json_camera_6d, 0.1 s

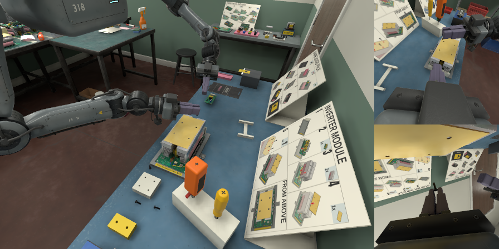R 33 -56 681, 98 9 20, -10 -64 76, 8. L 76 -145 796, -16 93 -32, -99 -14 10, 0. Base. Camera 584, 4 -76 -65
{"right": {"position": [0.033, -0.056, 0.681], "rotation": [-0.196, 0.762, 0.617, -0.096, -0.641, 0.761], "gripper": 0.008}, "left": {"position": [0.076, -0.145, 0.796], "rotation": [-0.048, -0.334, -0.941, -0.986, -0.136, 0.099], "gripper": 0.000}, "base": [0.000, 0.000, 0.000]}

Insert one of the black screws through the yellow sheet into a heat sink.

{"right": {"position": [0.032, -0.049, 0.686], "rotation": [-0.194, 0.756, 0.626, -0.097, -0.649, 0.754], "gripper": 0.007}, "left": {"position": [0.075, -0.144, 0.796], "rotation": [-0.048, -0.335, -0.941, -0.986, -0.137, 0.099], "gripper": 0.000}, "base": [0.000, 0.000, 0.000]}
